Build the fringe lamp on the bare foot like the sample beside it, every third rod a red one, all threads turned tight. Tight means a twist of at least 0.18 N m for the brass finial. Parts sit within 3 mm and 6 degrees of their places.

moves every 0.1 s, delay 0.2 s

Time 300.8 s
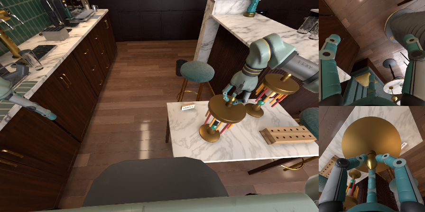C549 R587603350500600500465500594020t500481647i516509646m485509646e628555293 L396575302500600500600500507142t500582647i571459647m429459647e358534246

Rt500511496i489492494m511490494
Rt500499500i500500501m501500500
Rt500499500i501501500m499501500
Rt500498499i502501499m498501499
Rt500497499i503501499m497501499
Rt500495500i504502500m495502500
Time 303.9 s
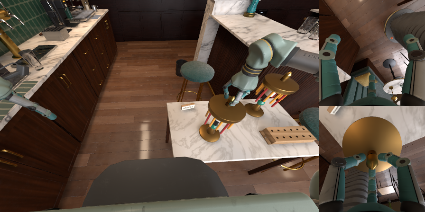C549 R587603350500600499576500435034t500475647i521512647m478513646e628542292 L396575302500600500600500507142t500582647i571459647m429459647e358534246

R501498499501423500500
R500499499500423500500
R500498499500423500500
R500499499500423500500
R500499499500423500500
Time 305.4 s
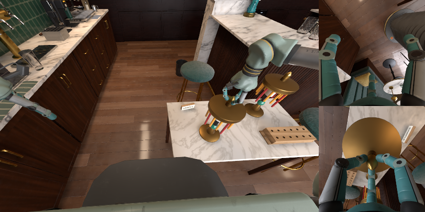C549 R587603350500600500506500600021t500482646i516509646m483508646e628536292 L396575302500600500600500507142t500582647i571459647m429459647e358534246

R500498499500513500500
R500498499500535500500
R500498499500556500500m523488486
R500498499500570500500e499504502
R500498499501575500500t500516492i479491488m519488489
R500498499501578500500t500513494i482494491m515490492
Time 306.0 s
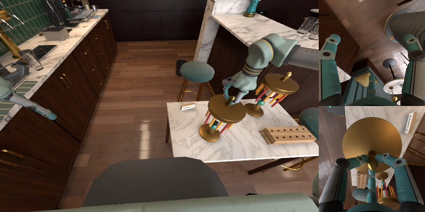C549 R587603350500600499549501587020t500482646i517507646m484510646e628537292 L396575302500600500600500507142t500582647i571459647m429459647e358534246

R500498499500578500500t500515493i480493489m517488490
R500498499500579500500t500513494i482493491m515490491
R501498499500578500500t500515493i480492489m517488489
R501498499500578499500t500513494i482493491m515489491
R501498499500578500500t500515493i480492489m518488489
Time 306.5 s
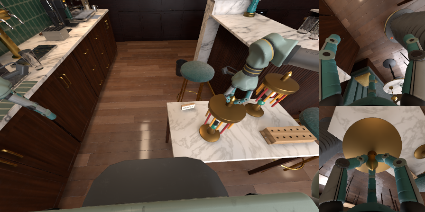C549 R587603350500600500600500502021t500482646i516508646m484510646e628539292 L396574302500600500600500507142t500582647i571459647m429459647e358534246

R501498499500579500500t500513494i483493491m515490491
R501498499500579500500t500514493i481492490m517489490
R501498498500579500500t500516492i479491488m519488488
R500498498500578500500t500514493i481492490m517489490
R500498498500578500500t500516492i479491488m519487488e499504502
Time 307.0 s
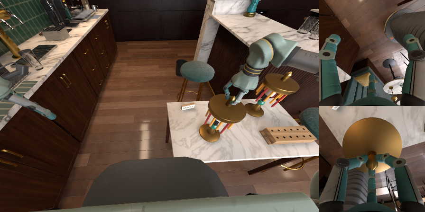C549 R587603350500600500552500415021t500482646i516508646m484509646e629543292 L396574302500600500600500507142t500582647i571459647m429459647e358534246

R500498498500578499500t500514493i481493490m516489490
R500498498500578500500t500516492i479491488m519487488
R500498498500579500500t500514493i481492490m517489490
R500498498500579500500t500516492i479491488m519488488
R500498498499579500500t500514493i482492490m517489490
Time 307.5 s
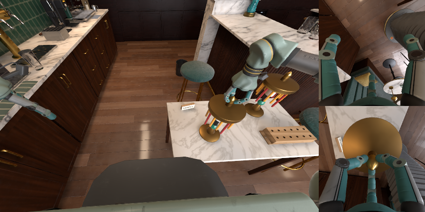C549 R587603350500600500453500412021t500482646i516509646m483509646e629545292 L396574302500600500600500507142t500582647i571459647m429459647e358534246

R499497498499578500500t500516492i479491488m519488488
R499497499500578500500t500517491i477490486m521486486
R499497499500578500500t500518490i476489485m522486485
R499497499500578500500t500518491
R499497499500578500500t500513494i482493491m516489491
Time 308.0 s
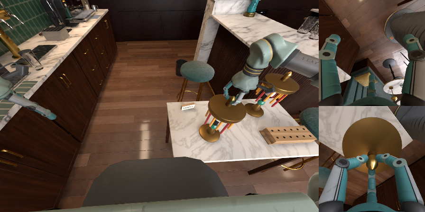C549 R587603349500600500400500496021t500482646i516509646m484509646e629549292 L396574302500600500600500507142t500582647i571459647m429459647e357534246

R499497499500579500500i481492490m516489490
R499497499500579500500t500515492i479491488m519488488
R500497499500566500500t500518491i477490486m521487487
R500497499500544500500i476489485m522486486
hold
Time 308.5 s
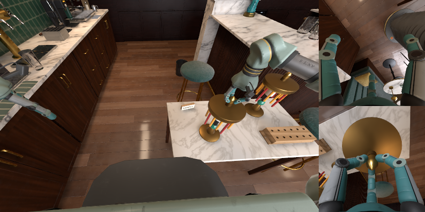C549 R587603349500600500445500583021t500482646i516509646m484509646e628554293 L396574302500600500600500507142t500582647i571459647m429459647e358534246

hold
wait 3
Rt500510496i487494494m512493494
Rt500501500i499500500m501500500
Rt500499500i501501500m499501500
Rt500498500i502501500m498501500
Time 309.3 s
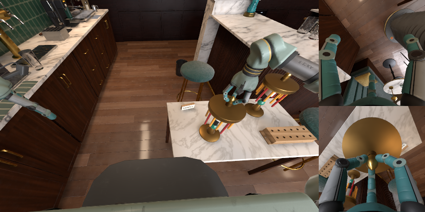C549 R587603350500600500462500592021t500481646i516509646m483509646e628555293 L396574302500600500600500507142t500582647i571459647m429459647e358534246

Rt500497499i502502499m497501499
Rt500496499i504503499m496502499
Rt500496500m497502500
hold
R500500499500496500500i501501501
